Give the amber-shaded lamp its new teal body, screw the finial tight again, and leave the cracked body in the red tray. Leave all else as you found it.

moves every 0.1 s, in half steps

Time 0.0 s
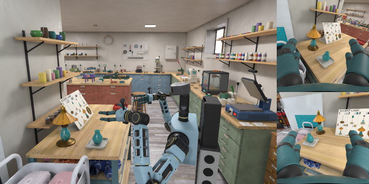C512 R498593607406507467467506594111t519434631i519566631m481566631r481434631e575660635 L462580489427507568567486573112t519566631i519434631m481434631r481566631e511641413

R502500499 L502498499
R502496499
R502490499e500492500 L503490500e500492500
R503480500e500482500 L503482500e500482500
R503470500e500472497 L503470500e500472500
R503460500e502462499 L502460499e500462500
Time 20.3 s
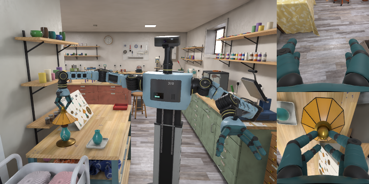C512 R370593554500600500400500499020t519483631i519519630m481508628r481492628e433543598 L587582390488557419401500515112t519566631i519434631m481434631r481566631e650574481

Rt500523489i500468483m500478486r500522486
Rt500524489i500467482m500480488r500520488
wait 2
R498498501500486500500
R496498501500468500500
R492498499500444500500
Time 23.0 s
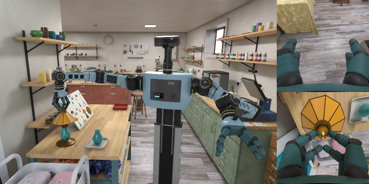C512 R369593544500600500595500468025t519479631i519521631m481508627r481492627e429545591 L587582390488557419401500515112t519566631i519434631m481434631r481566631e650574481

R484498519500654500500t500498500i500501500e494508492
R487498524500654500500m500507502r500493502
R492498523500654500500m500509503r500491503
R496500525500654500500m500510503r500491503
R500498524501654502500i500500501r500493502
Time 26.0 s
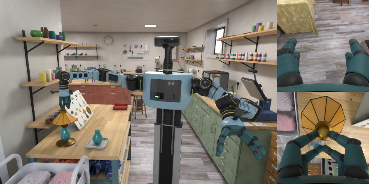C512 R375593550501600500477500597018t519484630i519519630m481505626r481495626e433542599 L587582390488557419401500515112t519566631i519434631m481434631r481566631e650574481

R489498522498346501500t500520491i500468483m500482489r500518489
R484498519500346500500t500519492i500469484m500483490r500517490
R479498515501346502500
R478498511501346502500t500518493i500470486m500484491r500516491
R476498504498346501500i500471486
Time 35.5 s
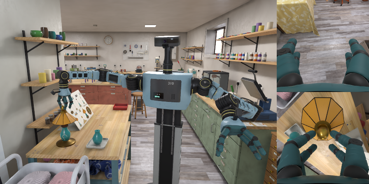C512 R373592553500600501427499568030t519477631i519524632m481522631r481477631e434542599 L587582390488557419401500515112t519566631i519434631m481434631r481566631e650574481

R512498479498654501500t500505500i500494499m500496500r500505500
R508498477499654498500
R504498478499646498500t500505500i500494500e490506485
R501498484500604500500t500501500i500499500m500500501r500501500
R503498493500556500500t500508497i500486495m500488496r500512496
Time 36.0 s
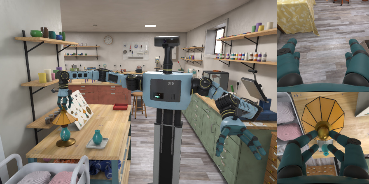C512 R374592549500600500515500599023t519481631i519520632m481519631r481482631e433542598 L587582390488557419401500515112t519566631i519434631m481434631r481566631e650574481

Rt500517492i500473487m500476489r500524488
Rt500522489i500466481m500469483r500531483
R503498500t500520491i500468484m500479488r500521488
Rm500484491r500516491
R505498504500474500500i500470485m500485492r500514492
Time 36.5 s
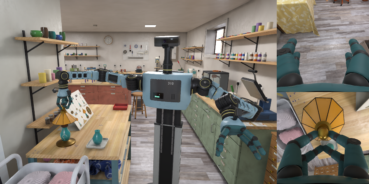C512 R374592548500600500530500595018t519483630i519518630m481506626r481495626e433543597 L587582390488557419401500515112t519566631i519434631m481434631r481566631e650574481

R506498513500426500500t499519492i500471486m500486493r500514493
R504498519498384501500t499518492r500513493
R500498524498358501500t499518493i500472487m500487494r500513494
R496498525498350501500t500517494i500473488m500488494r500512494
R490498524500346500500t500516494i500474488m500489494r500511494
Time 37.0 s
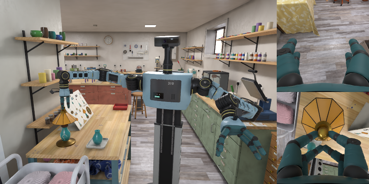C512 R374592551500600500457500590019t518483630i519518630m481506627r481495626e434542599 L587582390488557419401500515112t519566631i519434631m481434631r481566631e650574481

R485498520500346500500t500515494i500476490m500490495r500509495e499508498
R482498515500346500500t500513495i500479492m500493497r500507497e494510492
R478498511500346500500t500512496i500481493m500495498r500505498e491514487
R476498504500346500500t500511496i500482493m500496498r500504498
R476498500500346500500t500510497i500484494m500497499r500503499
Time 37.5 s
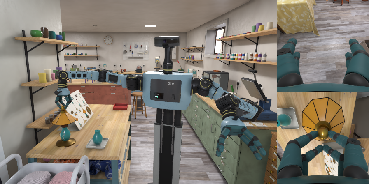C512 R370592554500600500400500501019t519482631i519518631m481506627r481494627e433544597 L587582390488557419401500515112t519566631i519434631m481434631r481566631e650574481

R477498494498346501500t500510497i500486495m500499499r500501499
R480498489498346501500t500509497i500487496m500500499r500501500
R482498485500346503500i500488496m500501500r500499500
R486498480500346503500t500509497i500489496
R491500477501346502500i500488496m500499500
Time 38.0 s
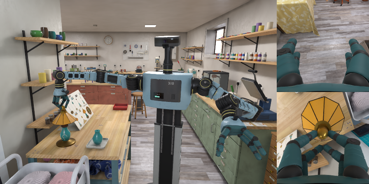C512 R366592551500600500455500411020t519482631i519518631m481508627r481493627e430544593 L587582390488557419401500515112t519566631i519434631m481434631r481566631e650574481

R496500476500346500500t499510497i500487495m500498499r500502499
R502500474500346500500t499511497i500485495m500497499r500503499
R506498477498346501500
R512498479498346501500t500510497i500486495
R516500481498346501500t500509497i500487495m500499500r500501500
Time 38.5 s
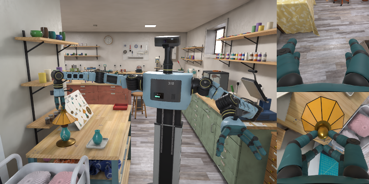C512 R366592547500600500560500420019t519483631i519519631m481507627r481494627e429545590 L587582390488557419401500515112t519566631i519434631m481434631r481566631e650574481

R521500485500346500500t500507498i500489496m500502501r500498501e502504506
R524500488500346500500t499505499i500492498m500504502r500495502e504504509
R525500494500346500500t499504499i500493498m500506502r500494502e509500516
R518500497500398500500t500502499i500496499m500502500r500498500e505502511
R503500498500494500500t501500500i500499500m500498499r500503499
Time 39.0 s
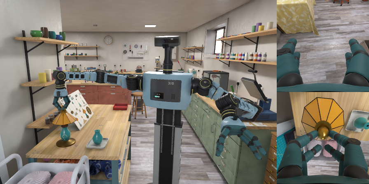C512 R371592545500600501599500513021t519482631i519519631m481512629r481489629e430545592 L587582390488557419401500515112t519566631i519434631m481434631r481566631e650574481

R490500500498580501500t500498500i500502500m500498499r500502499
R481500504498632501500t500496500i500504500m500501500r500499500
R480500509500648500500t500494500i500505499m500508501r500492501
R482498515500654500500t500496500m500510502r500489502
R487496519500654500500i500500499m500510502r500490502
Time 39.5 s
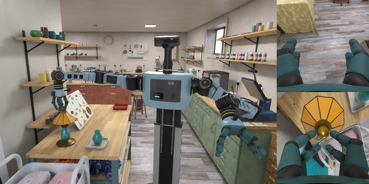C512 R367592545500600500579500438031t519477631i519524631m481515629r481486629e429545590 L587582390488557419401500515112t519566631i519434631m481434631r481566631e650574481

R489498522500654500500t499500500i500499500r500492502
R493498525500654500500m500504501
R498498526500654500500m500503501
R506498525500654500500
R510498525500652500500r500499500e513500522
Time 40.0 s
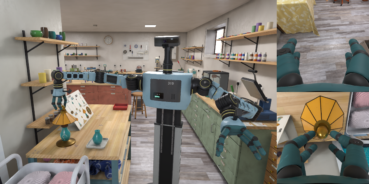C512 R365592550501600500479500402031t518476631i519524631m481522631r481478631e429544591 L587582390488557419401500515112t519566631i519434631m481434631r481566631e650574481

R514498524501652502500e511502522
R519498521500654500500
R523498516500654500500
R526498509500654500500
R528498505500654500500
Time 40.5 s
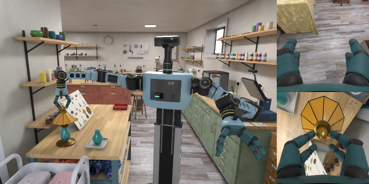C512 R369592554500600500403500475030t518476631i519523631m481523631r481477631e432544597 L587582390488557419401500515112t519566631i519434631m481434631r481566631e650574481

R527498500500654500500
R525498494500654500500
R524498488500654500500
R521498485500654500500
R516498481498654501500e500502500
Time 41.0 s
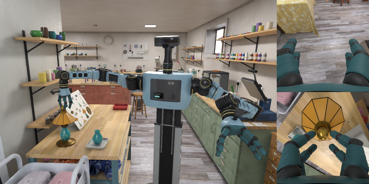C512 R373592552500600501435500576030t518476631i519523631m481523631r481477631e434542599 L587582390488557419401500515112t519566631i519434631m481434631r481566631e650574481

R512498479500654500500t500506500i500495500m500495500r500504500e495506493
R506498477500654500500
R503498480500626500500t500506500i500495500m500495500r500504500
R502498489500580500500t500501500i500499500m500499500r500501500
Rt500509496i500486495m500487495r500512496
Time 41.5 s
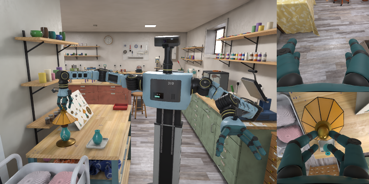C512 R374592548500600500526499597023t518481632i519521631m481518631r481481631e433542597 L587582390488557419401500515112t519566631i519434631m481434631r481566631e650574481

Rt500517492i500474488m500476488r500524489
Rt500521490i500468484m500472485r500528486
R501498502t500519491i500470485m500481489r500519489
Rt500519492i500471486m500486493r500514493
Rt501517493i500472487m500488494r500512494
R502498503498492501500i500474488m500489495r500511495
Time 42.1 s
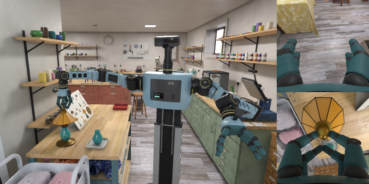C512 R374592548500600501531499595019t518484630i519519631m481505626r481494626e432543597 L587582390488557419401500515112t519566631i519434631m481434631r481566631e650574481

R504498509498450501500t500516494i500475489m500490495r500510495
R503498518498404501500t500515495i500476490m500491496r500510496
R500498524500368500500t500514495i500477490m500492496r500509496
R496498525500352500500t500513495i500478491m500493497r500507497
R490498524500348500500t500512496i500481493m500495498r500505498e503506505
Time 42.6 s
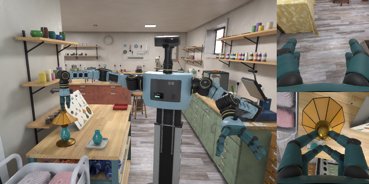C512 R375592551500600500467500594019t519483631i519519631m481505626r481494627e434542599 L587582390488557419401500515112t519566631i519434631m481434631r481566631e650574481

R486498522500346500500t500510497i500483494m500497499r500503499e501508502
R481498518500346500500t500509497i500485495m500499500r500501500e497510495
R478498513500346500500t500508497i500487496m500501500r500499500
R476498507498346501500t500507498i500489497m500502501r500498501
R476498500498346501500t500506498i500491497m500503501r500497501
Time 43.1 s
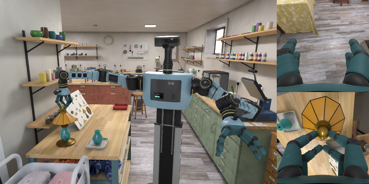C512 R371592554501600500401501512020t519482631i519519631m481507627r481492628e433543598 L587582390488557419401500515112t519566631i519434631m481434631r481566631e650574481

R477498494498346501500t500507498
R479498491501346502500
R481498487501346502500t500509498i500490497m500499500r500501500
R485498482501346502500t500510497i500488496m500497499r500503499
R489500478498346501500
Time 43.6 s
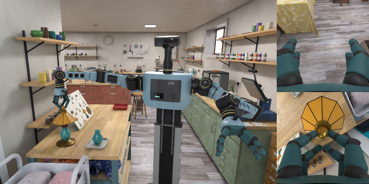C512 R366592552500600500445500416020t519481632i519518631m481508628r481491628e430544593 L587582390488557419401500515112t519566631i519434631m481434631r481566631e650574481

R494500477498346501500t500509497i500490497m500499500r500501499
R500498476498346501500t500507498i501492498m500502501r500497501
R506498477500346500500t499506498i501494498m500505501r500495501
R511500478501346502500t499505499i501495499m500505502r500495502
R515500480500346500500i501495498m500505501r500496501e499508498
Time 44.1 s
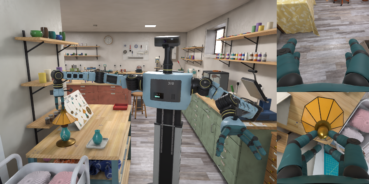C512 R366592547500600500551500414021t519482631i519519631m481510629r481488629e429545590 L587582390488557419401500515112t519566631i519434631m481434631r481566631e650574481

R520498483498346501500t500507498i501491497m500499500r500501500
R524498488498346501500t500508497i501488496m500496498r500504498
R525500494500346500500i501489496
R523500498500362500500t500506498i501491497m500498499r500502499
R512498499500442500500t500502500i500497499m500501501r500499501
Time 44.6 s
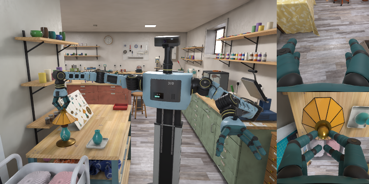C512 R370592545500600500600500506020t519483631i519519631m481508628r481491628e430545592 L587582390488557419401500515112t519566631i519434631m481434631r481566631e650574481

R497498500500534500500t500498500i500501500m500504501r500496501
R485500503500604500500t500496500i500503500m500506501r500494501
R480500507500634500500t500495500i500505500m500508501r500492501
R481498511500644500500t500495500i500505500m500509502r500492502
R483498514500646500500t500497500i500502500m500508502r500493502
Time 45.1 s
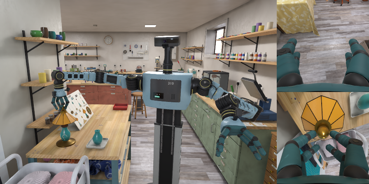C512 R368592545500600500588500452030t519477631i519524631m481516629r481483629e429545591 L587582390488557419401500515112t519566631i519434631m481434631r481566631e650574481

R487498519500644500500t500499500i500499500m500506502r500495502e495506493
R491498521500644500500m500504501r500496501e500506500
R494498523500644500500t500501500e501506504
R500498524500644500500t500506500i500495500m500496500r500505500
R504498524500644500500i500495500r500505500
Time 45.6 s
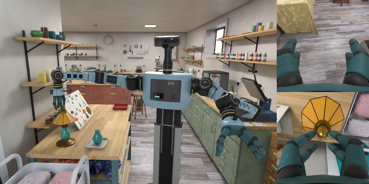C512 R365592549501600500502500400028t519478631i519522631m481521631r481478631e429545591 L587582390488557419401500515112t519566631i519434631m481434631r481566631e650574481

R509498523501638502500t500506500i500495500m500495500r500505500
R509498516500598500500t500503499i500497499m500497499r500503499
R507498507500554500500t500510496i500486495m500487495r500513495
Rt500517492i500475488m500477488r500524488
R503498500t500519491i500473486m500476487r500524487
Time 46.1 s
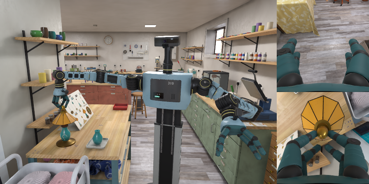C512 R366592552500600500442500419020t519482631i519518630m481508627r481492627e430545593 L587582390488557419401500515112t519566631i519434631m481434631r481566631e650574481

Rt500520492i500472487m500482491r500518491
Ri500473487m500486493r500514493
Rt500521491i500471485m500484491r500516491
Ri500472486m500485491r500516491
R500496497500474500500t500518493i500475488m500487493r500513493
R498496490500432500500i500476489m500488494r500512494
R497496482500392500500t500517493m500489494r500511494
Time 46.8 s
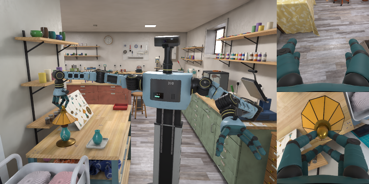C512 R366592552500600500453500412019t518482630i519517630m481506626r481495627e430545593 L587582390488557419401500515112t519566631i519434631m481434631r481566631e650574481

R499496478498370501500t500517494i500477490m500489495
R503496476498360501500t500516494r500511495
R507496478500358500500i500478490m500490495r500510495
R512496479500358500500
R515496482500360500500
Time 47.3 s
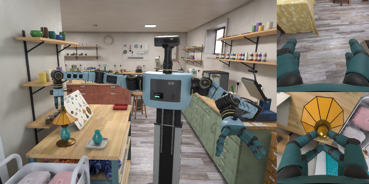C512 R366592547500600500547500412019t518482631i519517630m481506627r481494627e429545590 L587582390488557419401500515112t519566631i519434631m481434631r481566631e650574481

R518496485500360500500
R522496489500360500500
R523496494500358500500e505504511
R525496497500358500500
R520496501500384500500
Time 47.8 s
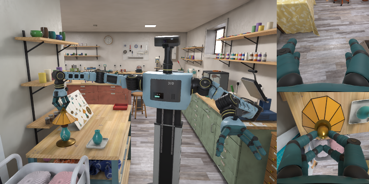C512 R370592544500600500600500493019t518483630i519518630m481506627r481494627e429545592 L587582390488557419401500515112t519566631i519434631m481434631r481566631e650574481

R514498502500428500500
hold
hold
hold
R501498502500498500500
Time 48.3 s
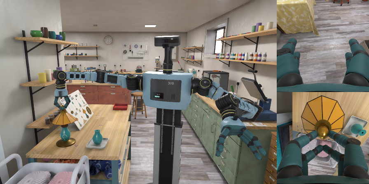C512 R371592545500600500597500525019t518483630i519518630m481506627r481494627e430545593 L587582390488557419401500515112t519566631i519434631m481434631r481566631e650574481

hold
hold
hold
hold
R501494502
R501490502
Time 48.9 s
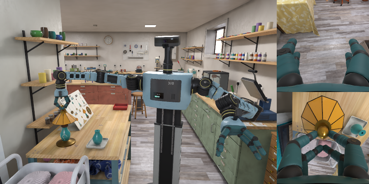C512 R371591545500600500597500525019t518483630i519518630m481506627r481494627e430545593 L587582390488557419401500515112t519566631i519434631m481434631r481566631e650574481

R501488502
R501488502
R501490502
hold
hold
Rt500514495i499477490
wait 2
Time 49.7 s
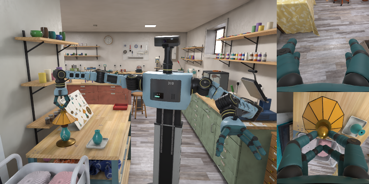C512 R371590545500600500597500525019t518482631i519518630m481506627r481494627e430545593 L587582390488557419401500515112t519566631i519434631m481434631r481566631e650574481

R504490502
R504478502
R504462502
R503450500
R503452500
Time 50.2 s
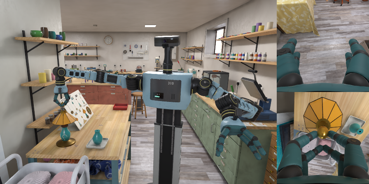C512 R371586545500600500597500525019t518482631i519518630m481506627r481494627e429545592 L587582390488557419401500515112t519566631i519434631m481434631r481566631e650574481

R503462500i499477490
R504476502i499477490
Ri499477490
Ri499477490
Ri499477490
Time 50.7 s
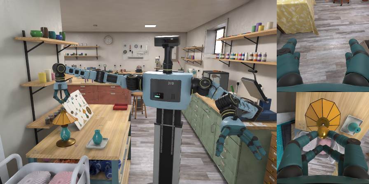C512 R371580545500600500597500525019t518482631i519518630m481506627r481494627e429544591 L587582390488557419401500515112t519566631i519434631m481434631r481566631e650574481

Ri499477490
Ri498477490
Ri498477490 B500500498
Ri498477490 B500500490
Ri498477490 B499501479
Ri498477490 B498501468
R502498503i498477490 B498501458
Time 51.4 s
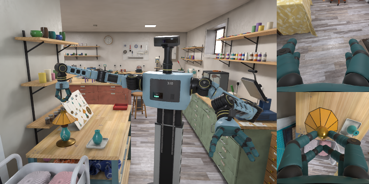C512 R371580555500600501598500520019t518482631i519518630m481506627r481494627e431544598 L578582388483557420402500520112t519566631i519434631m481434631r481566631e646574476

Ri498477490 B498502449
Ri498477490 B497503441
Ri498477490 B496503434
Ri498477490 B497502428
Ri498477490 B497502423
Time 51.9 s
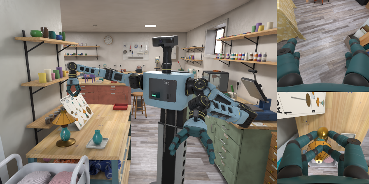C512 R376580597500600500600500498019t518482631i519518630m481506627r481494627e445544625 L540582388466557425409500542112t519566631i519434631m481434631r481566631e627574458

Ri498477490 B496503420
Ri498477490 B496503419
Ri498477490 B496503420
Ri498477489 B496503422
Ri498477489 B496503425
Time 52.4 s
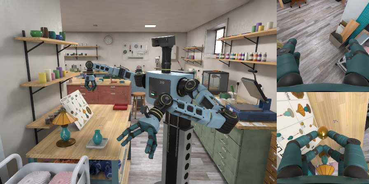C512 R397580648500600500595500468019t518482631i519518630m481506627r481494627e471544655 L493582401445557439425500567112t519566631i519434631m481434631r481566631e596574442

Ri498477489 B497503430
Ri498477490 B497502437
Ri498477490 B498502445
Ri498477490 B498502454
Ri498477490 B498501464
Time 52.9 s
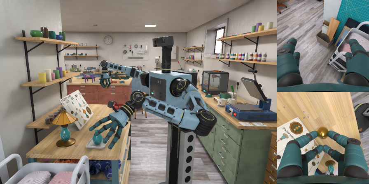C512 R422580682500600500585500448019t518482631i519518630m481506627r481494627e496544672 L460582419433557452442500582112t519566631i519434631m481434631r481566631e570574436

Ri498477490 B499501474
Ri498477490 B499501485
Ri498477490 B500500493
Ri498477489 B500499492
Ri498477489 B501500482
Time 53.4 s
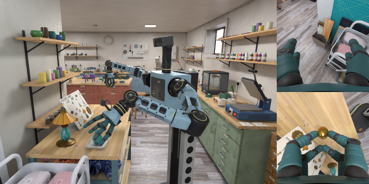C512 R430580689500600500582500443019t518482631i519518630m481506627r481494627e503544676 L453582425430557457447500585112t519566631i519434631m481434631r481566631e563574436

Ri497477489 B502500470
Ri497477490 B502499459
Ri497477490 B502499449
Ri497477489 B503499440
Ri497477489 B504499433
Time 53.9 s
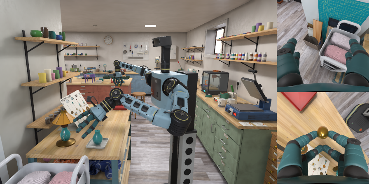C512 R448580706500600500573500432019t518482631i519518630m481506627r481494627e521544683 L434582441425557467459500591112t519566631i519434631m481434631r481566631e541574437

Ri497477489 B504499428
R502498499i497477489 B503499424
Ri497477489 B503498421
Ri497477489 B504498420
Ri497477489 B504499421
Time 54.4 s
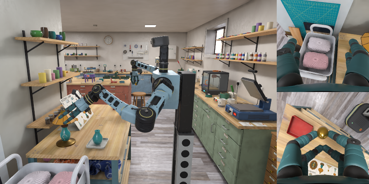C512 R496580733500600500549500413019t518482631i519518630m481506627r481494627e555544689 L401582485418557491489500599112t519566631i519434631m481434631r481566631e505574447

Ri497477489 B504499424
Rt501514495i497477489 B504498428
Ri497477489 B503499433
Ri497477489 B502499441
Ri497477490 B502499450
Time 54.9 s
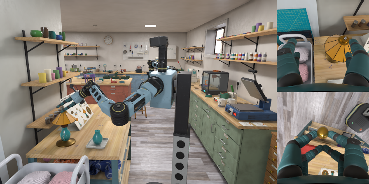C512 R540580744500600500525500403019t519482631i519518630m481506627r481494627e586544686 L385582529419557512515500599112t519566631i519434631m481434631r481566631e475574465

Ri497477490 B502499459
Ri497477489 B502500469
Ri497477489 B501500481
Ri497477489
Ri497477490
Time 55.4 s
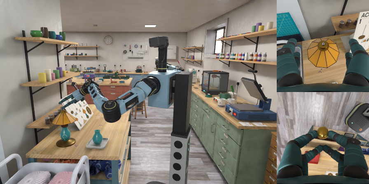C512 R557580745500600500516500401019t519482631i519518630m481506627r481494627e597544683 L382582546421557520525500597112t519566631i519434631m481434631r481566631e466574474

Ri497477489
Ri497477489
Ri497477489
Ri498477489
Ri498477489
Ri498477489
Ri498477489
Ri498477489
Ri498477489
Ri498477489
Ri498477489
Ri498477489
R495496496504500502500i498477489
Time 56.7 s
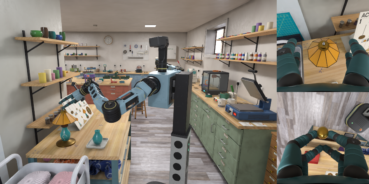C512 R557580745500600500516500401019t519482631i519518630m481506627r481494627e597544683 L382582545420557520525500597112t519566631i519434631m481434631r481566631e466574473

R488494496510498503500i498477489
R474492498519498506500i498477489
R461492500527496508500t499514495i498477489
R446488499535496512500i498477489
R432486501539496514500i498477489
